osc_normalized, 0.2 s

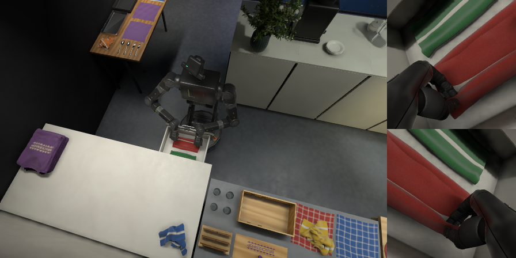R 306 -146 693, -27 -1 -96, 96 0 -27, 3, tips 14 38 124, 16 57 125, 3 55 125, -12 50 122, -27 51 110. L 304 48 692, -27 0 -96, -96 0 27, 3, tips 14 -39 124, 16 -57 125, 4 -57 125, -13 -51 121, -27 -53 109. Base. Camera 847 226 2453, -35 -13 -93, -26 97 -4

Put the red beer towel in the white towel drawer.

[0.000, 0.003, 0.002, 0.000, 0.000, 0.000, 1.00, -0.020, -0.183, 0.084, 0.007, 0.128, 0.044, -0.003, 0.102, 0.025, -0.003, 0.084, 0.008, -0.007, 0.073, 0.003, 0.000, 0.000, 0.000, 0.000, 0.000, 0.000, 1.00, -0.021, 0.186, 0.082, -0.001, -0.120, 0.039, -0.001, -0.088, 0.021, 0.000, -0.078, 0.007, -0.004, -0.073, 0.001, 0.000, 0.000, 0.000]
